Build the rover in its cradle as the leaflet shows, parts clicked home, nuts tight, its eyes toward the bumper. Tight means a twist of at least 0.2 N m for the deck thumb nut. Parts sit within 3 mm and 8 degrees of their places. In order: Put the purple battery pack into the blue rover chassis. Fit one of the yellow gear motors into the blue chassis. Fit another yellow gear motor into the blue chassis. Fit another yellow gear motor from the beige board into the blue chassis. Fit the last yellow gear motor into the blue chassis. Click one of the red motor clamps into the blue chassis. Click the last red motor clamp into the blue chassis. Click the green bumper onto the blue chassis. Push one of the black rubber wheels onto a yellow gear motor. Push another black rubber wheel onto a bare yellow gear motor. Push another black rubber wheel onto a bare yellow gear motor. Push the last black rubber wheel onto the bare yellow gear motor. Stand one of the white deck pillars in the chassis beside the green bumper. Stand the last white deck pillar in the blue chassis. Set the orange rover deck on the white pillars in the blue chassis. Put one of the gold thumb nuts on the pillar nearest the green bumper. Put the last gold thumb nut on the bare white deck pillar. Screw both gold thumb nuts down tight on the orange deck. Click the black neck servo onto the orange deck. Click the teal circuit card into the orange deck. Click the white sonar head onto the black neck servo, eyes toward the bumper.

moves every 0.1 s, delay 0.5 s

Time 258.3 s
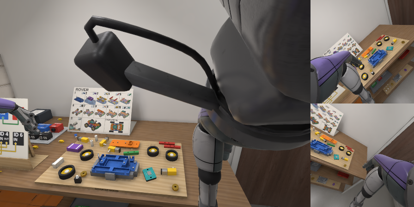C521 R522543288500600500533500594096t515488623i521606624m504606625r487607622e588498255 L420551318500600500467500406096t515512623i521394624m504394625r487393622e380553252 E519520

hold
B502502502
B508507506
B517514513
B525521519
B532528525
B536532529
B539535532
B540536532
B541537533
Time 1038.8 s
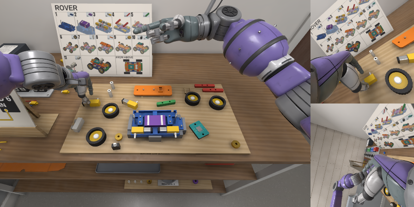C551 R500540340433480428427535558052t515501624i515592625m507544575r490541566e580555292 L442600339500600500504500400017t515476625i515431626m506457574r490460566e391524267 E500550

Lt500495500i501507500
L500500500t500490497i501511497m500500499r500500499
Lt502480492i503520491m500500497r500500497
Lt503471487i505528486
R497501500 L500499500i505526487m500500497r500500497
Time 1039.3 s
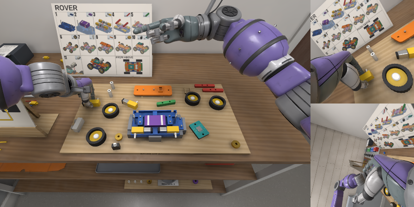C551 R500540340433480428427535558052t515501624i515592625m507544575r490541566e580555292 L442607339500600500505500400008t515470625i516438626m506457574r490460566e392527268 E500550

R485502502 L501490500500503501500t503471488i505527487m500500497r500500497
R473504504 L503480499500506503500m500500497
R470505501 L505479498500511505500m500500497r500500497
R475506497 L507483498500516507500
R486505497 L509486497499518509500i504528487m500500497r500499497
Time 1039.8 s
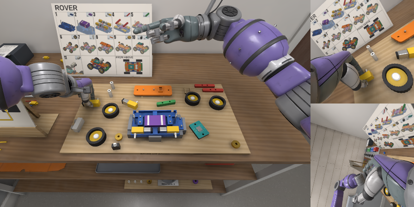C551 R500540340433480428427535558052t515501624i515592625m507544575r490541566e579555292 L442607339500600500505500400005t515468624i516440625m507456571r490459563e392527268 E500550

L510485497499518509500e501495501
L509485497499518508500e501496500
R500500500 L508486497499518508500t505472488m500499497r500499498e502493501
L508485497500518509500e503490502
L508486497501518508500e503489501
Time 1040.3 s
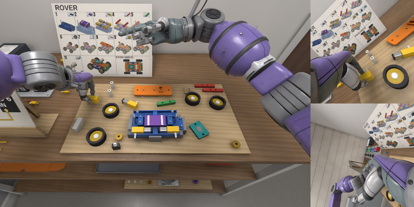C551 R488542340433480428427535558052t515501624i515592625m507544575r490541566e572557294 L444599338491600501487500401004t514467624i517440625m507456567r490459559e392522268 E500550

L508486497502517508500
L507486496503517508500
L507484496504517509500
L506485496505517509500
L506485497506517508500e497500495
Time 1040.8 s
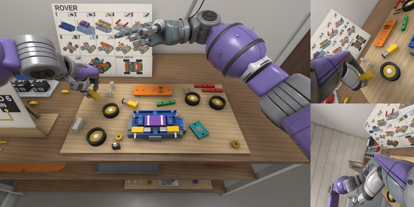C551 R487543340433480428427535558052t515501624i515592625m507544575r490541566e572557294 L447592337478597504459495409005t515467624i516440626m507455563r490458556e392520268 E500550

L506485497506517508500e494502493
L505486496506517508500e497498494
L505485496506517508500e498494494
L505486496506517508500e498495494
L505485497506517508500e495500493
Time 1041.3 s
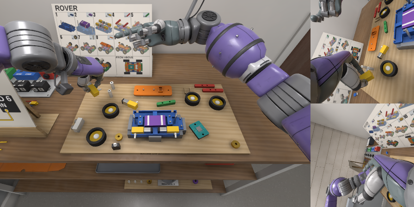C550 R487543340433480428427535558052t515501624i515592625m507544575r490541566e572557294 L451583336466591521432491427005t515467624i516440626m507455563r490458556e392515266 E500550

L505486496506517508500e494505493
L505486496506516508500
L505486496506517509500
L504486497506517508500
L504486497506517508500
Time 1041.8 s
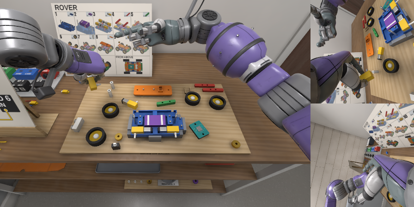C551 R487542340433480428427535558052t515501624i515592625m507544575r490541566e572557294 L453576335463584540416488448005t515467624i516440626m507455563r490458556e390514263 E500550

L504487497506515508500e496502494
L502491498504510505500t505472489r500499500e497505496
hold
hold
hold
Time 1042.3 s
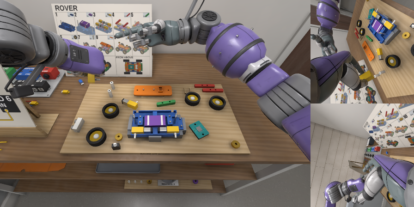C551 R487543340433480428427535558052t515501624i515592625m507544575r490541566e572557294 L456567334467571562405477476005t515467624i516440626m507455563r490458556e388514259 E500550

L502494499502507503500
L504488497505514507500
L504485497506516508500
L504486497506516508500
L504486497506517508500e497503495
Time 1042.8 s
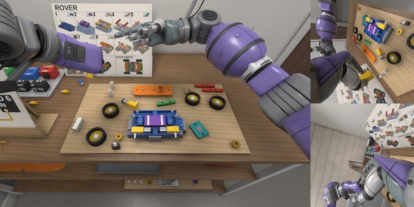C550 R488542340433480428427535558052t515501624i515592625m507544575r490541566e572557294 L457564333471566569405473486005t516467624i516440626m507455563r490457556e387515258 E500550

L504486497506517508500
L503486498506517509500
L503485498507517509500
L503486498506517508500
L503485498506517508500
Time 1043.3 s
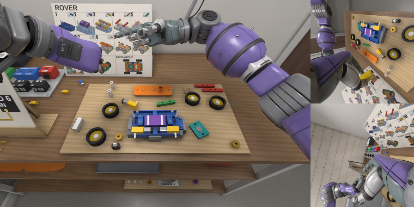C550 R487542340433480428427535558052t515501624i515592625m507544575r490541566e572557294 L459557332482557580408462506005t516467624i516440626m507455563r490457556e386515255 E500550

L503485498506517508500e499502499
L503486498506517508500
L503486498506517508500
L503485499507517508500
L503485499507516508500
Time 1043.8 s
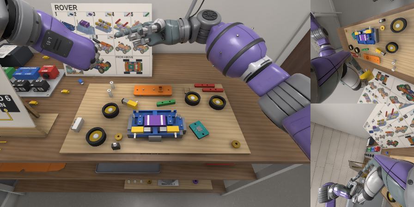C550 R487542340433480428427535558052t515501624i515592625m507544575r490541566e572557294 L462549331501546589420446528005t516467624i516440626m507455563r490457556e385514253 E500550

L504485499507517509500
L504487499506517509500
L504489498507517508500
L505492498508517507500
L506496498509517506500
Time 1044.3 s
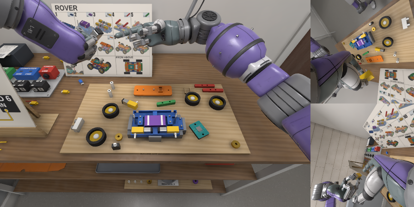C551 R487543340433480428427535558052t515501624i515592625m507544575r490541566e572557294 L464542330522537590440432543005t516467624i516440626m507455563r490457556e385515253 E500550

L509502497509516505500
L510507497510516505500
L510509497510516504500e499503499
L510509498510515504500
L513507505507510502500
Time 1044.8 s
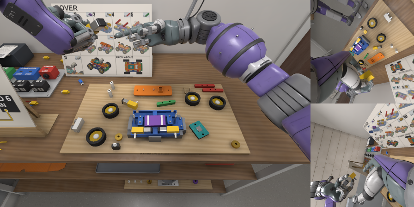C550 R487543340433480428427535558052t515501624i515592625m507544575r490541566e572557294 L467536329545530584465419547005t516467624i516440626m507455563r490457556e386514255 E500550

L515507511503506501500
L511505510
hold
hold
hold
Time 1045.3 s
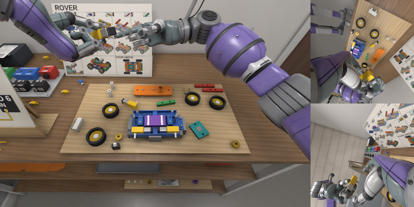C551 R487543340433480428427535558052t515501624i515592625m507544575r490541566e572557294 L473538328563521575483410540005t516467624i516440626m507455563r490457556e385516255 E500550

R503496497505498498500
R507492495511496495500
R509493493515496493500
R508500493516495493500e508483502
R507507494517495492500e506486502
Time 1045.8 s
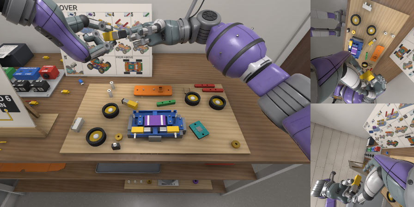C550 R488542340433480428427535558052t515501624i515592625m507544575r490541566e572557294 L477540331567520572486409538005t516467624i516440626m507455563r490457556e388515259 E500550

R506510496518495492500 L500499501500499500500
R504514496518495492500 L499495506496495499500
R504515496517495492500 L499491511492491498500
R504516496517495492500 L499491515489488497500
R504516496517495492500 L499496515488487496500
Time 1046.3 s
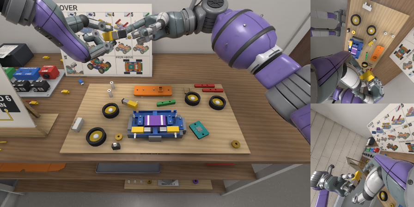C550 R491542337438503422426529560052t515501624i515592625m507544575r490541566e575550296 L477540331567520572486409538005t516467624i516440626m507455563r490457556e388515259 E500550

R503516495518494492500 L499503513487486496500
R503516495518495492500 L499510510487486496500
R503516495517495492500 L500516509487486496500e508495509
R504516495517495492500 L500520508487485496500
R503516495517495493500e509495498 L501520507488486497500
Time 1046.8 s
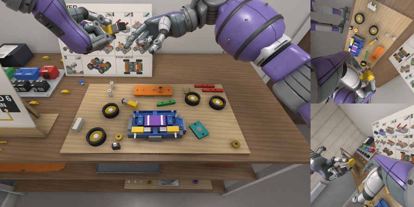C551 R494551335447536423424521562052t515501624i515592625m507544575r490541566e576547296 L476538336558527577477414546005t517467624i516440626m507455563r490457556e391512263 E500550

R503516495517495493500 L500521508487486497500
R503516495517495492500 L500521508487486496500
R503516494517495492500 L500522508487486496500
R503516494517495492500 L500521508488486496500
R503517494517495493500 L500521508487486496500
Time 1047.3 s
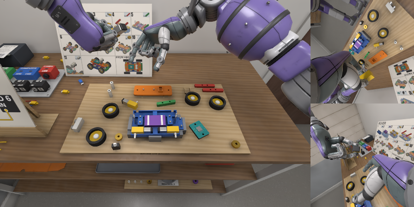C551 R496560333461565435421512560052t515501624i515592625m507544575r490540566e580546295 L475545341539542582458429557005t517467624i516440626m507455563r490457556e395511268 E500550

R504517494518495493500 L500522508487486496500
R504517493517495492500 L500521508487486497500e510502511
R504517493517495492500 L500521508487486497500e510500510
R505517492517495492500 L500520509488486496500
R505517492517495493500 L500521509488486496500
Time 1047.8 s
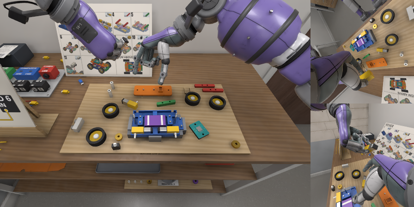C550 R498570330477587456417506555052t515501624i515592625m507544575r490541566e585545293 L475557345522559578439446558005t517467624i516440626m507455563r490457556e399513274 E500550

R505517493516495493500 L499522509487486496500
R504518494512496494500e508501495 L499521509487486496500
R502518496508498496500 L500521509488486497500
R501512498 L500522509488486497500
L499522509488486496500
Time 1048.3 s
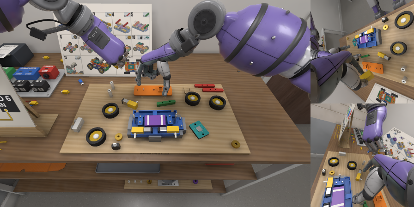C550 R501579328493598484412501548052t515501624i515592625m507544575r490541566e591546289 L474569349509575566422465551005t517467624i516440626m507455563r490457556e404515280 E500550

R500501500 L499522509487486496500e512509510
L499521510487486496500
L499521511487486496500
L498522511488486496500
L498521512488486496500
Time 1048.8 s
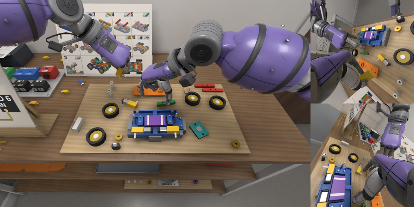C550 R503587326500600500410500544052t515501624i515592625m507544575r490541566e593547288 L473581353499588547409480536005t517467624i516440626m507455563r490457556e409520285 E500550

L498521512488486496500
L498520513488486497500
L498521513488487497500
L499521510491490497500
L499520506495493498500
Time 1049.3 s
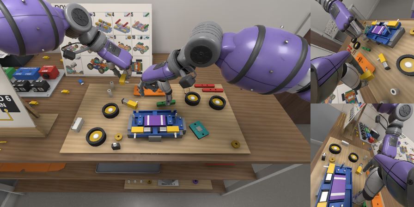C551 R503587326500600500410500544052t515501624i515592625m507544575r490541566e593547288 L473593358497597525401494514005t517467624i516440626m507455563r490457556e417528291 E500550

L499513502
L500505500499499500500
hold
hold
L502489499500497500500e494487499
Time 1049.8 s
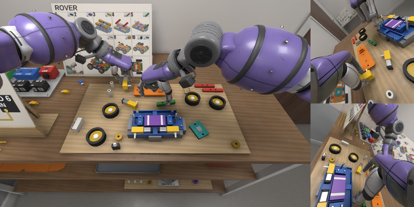C551 R503587326500600500410500544052t515501624i515592625m507544575r490541566e593547288 L472603363500600504400501493005t517467624i516440626m507455563r490457556e427537295 E500550

L504478497500492500500
L506475493501487501500
L508480490500483500500
L506483488500480499500
L502486487500480499500
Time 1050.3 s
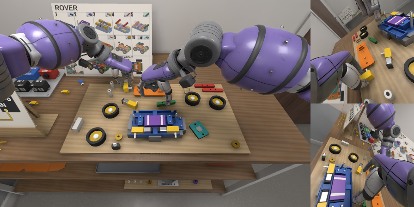C551 R503587326500600500410500544052t515501624i515592625m507544575r490541566e593547288 L472606363500600503400501491005t517467624i516440626m507455563r490457556e427537295 E500550

L495489486500480500500
L489493486500480500500
L485495486499479499500e482481484
L482497485499480499500e482484483
L481498485500480500500t502472488e484484483
